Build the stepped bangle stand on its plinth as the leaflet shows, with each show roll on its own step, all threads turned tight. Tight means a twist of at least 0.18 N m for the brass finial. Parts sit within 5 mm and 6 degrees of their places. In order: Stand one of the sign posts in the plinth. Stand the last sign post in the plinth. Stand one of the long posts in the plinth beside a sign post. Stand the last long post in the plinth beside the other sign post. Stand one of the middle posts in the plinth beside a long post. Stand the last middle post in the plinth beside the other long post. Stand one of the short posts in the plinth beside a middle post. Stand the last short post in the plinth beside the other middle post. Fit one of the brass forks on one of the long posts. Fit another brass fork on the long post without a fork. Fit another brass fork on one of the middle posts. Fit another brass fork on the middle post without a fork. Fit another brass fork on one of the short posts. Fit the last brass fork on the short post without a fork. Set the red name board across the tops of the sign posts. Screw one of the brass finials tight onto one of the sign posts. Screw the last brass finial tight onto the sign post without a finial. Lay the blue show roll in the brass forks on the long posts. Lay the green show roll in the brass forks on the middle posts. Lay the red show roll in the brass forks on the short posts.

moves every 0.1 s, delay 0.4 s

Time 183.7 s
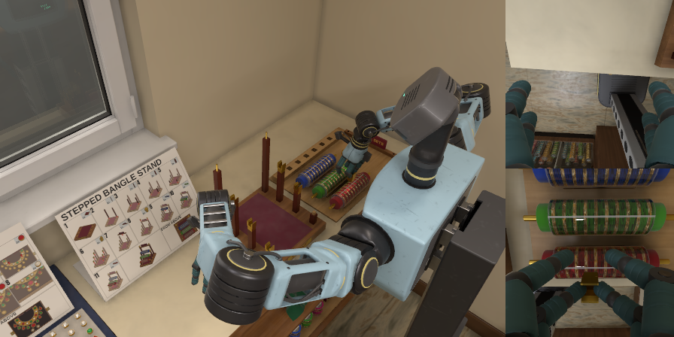C541 R579759538488598513569500572030t519477631i519523631m481512628r481488628e660680527 L476729418500600500565500576112t519566631i519434631m481434631r481566631e492645348

R458501455e441524509
R464503460e447520505
R471505466
R478506474
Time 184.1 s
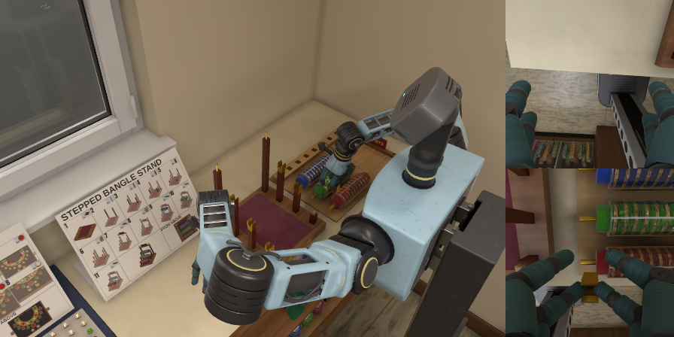C541 R562758522488598512569500572030t519477631i519523631m481512628r481488628e644690534 L476729418500600500565500576112t519566631i519434631m481434631r481566631e492645348

R485505481
R491503489
hold
hold
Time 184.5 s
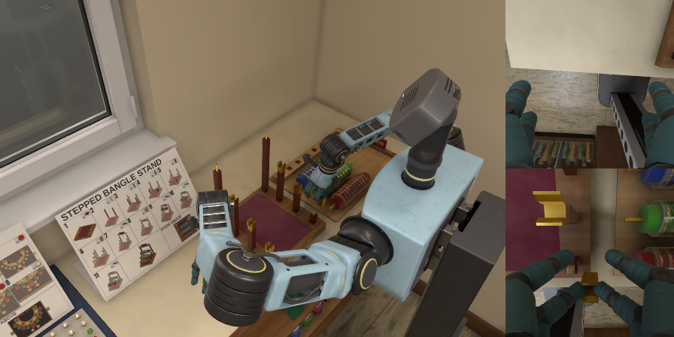C541 R550759509488598512569500572030t519477631i519523631m481512628r481488628e626697537 L476729418500600500565500576112t519566631i519434631m481434631r481566631e492646348

hold
hold
hold
hold
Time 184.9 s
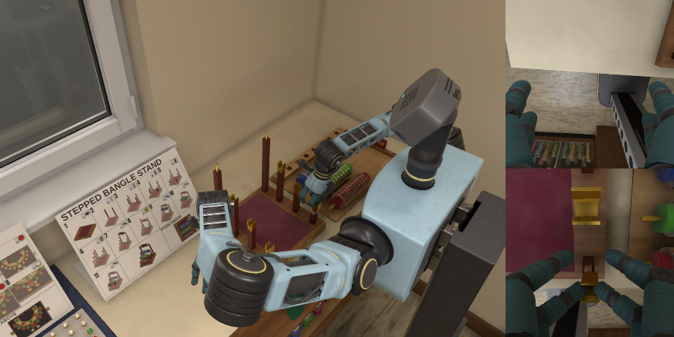C541 R546760505488598512569500572030t519477631i519523631m481512628r481488628e620700536 L476729417500600500565500576112t519566631i519434631m481434631r481566631e493646348

R502500500
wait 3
R498502500
R496504500
R496505500
R498505500
R500506500
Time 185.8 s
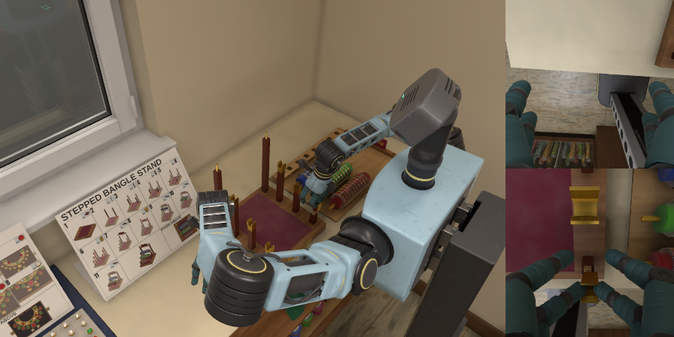C541 R547760506487598512569500572030t519477631i519523631m481512628r481488628e620700536 L476729417500600500565500576112t519566631i519434631m481434631r481566631e492646348

R501507500
R502509500
R502510500
hold
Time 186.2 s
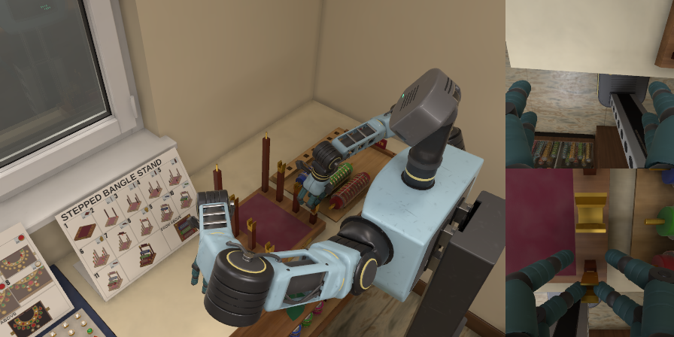C541 R545762506487598512569500572030t519477631i519523631m481512628r481488628e619701536 L476729417500600500565500576112t519566631i519434631m481434631r481566631e492646348

R501503499
hold
hold
Rm500505499r500495499
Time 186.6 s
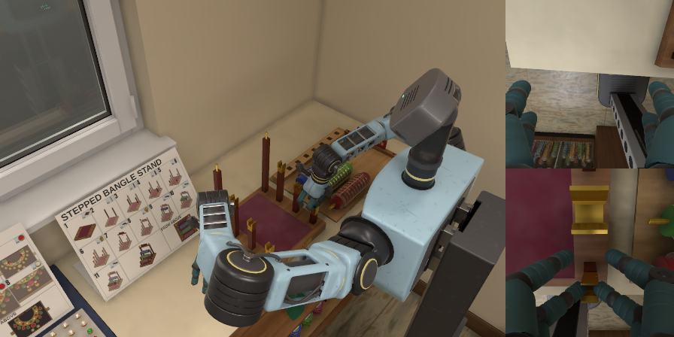C541 R545766506488598512569500572030t519477631i519523631m481512628r481489628e619702535 L476729417500600500565500576112t519566631i519434631m481434631r481566631e492646348

hold
hold
Rm500505498r500495498
Rm500509501r500491501
Rm500506503r500493503
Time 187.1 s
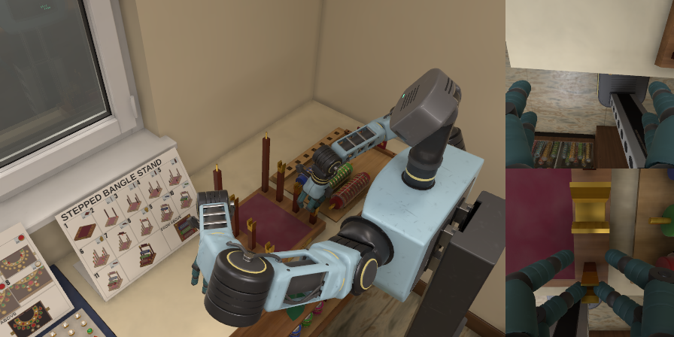C541 R545766506487598512569500572030t519477631i519523631m481512628r481488627e619702535 L476729417500600500565500576112t519566631i519434631m481434631r481566631e492646348

R501500500m500502502r500498502
Rm500500502r500501502
Rm500500502r500500502
hold
